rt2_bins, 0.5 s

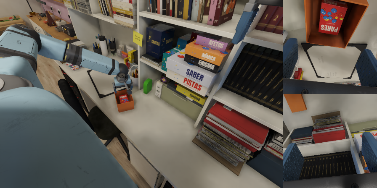R 429 59 655, 0 0 -100, 0 100 0, 94. L 484 607 184, 12 23 -97, -89 45 -1, 94. Camera 125 59 737, 51 53 -68, 72 -69 0

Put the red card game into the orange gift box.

0 128 128 128 128 128 128 0 128 128 153 128 128 128 0
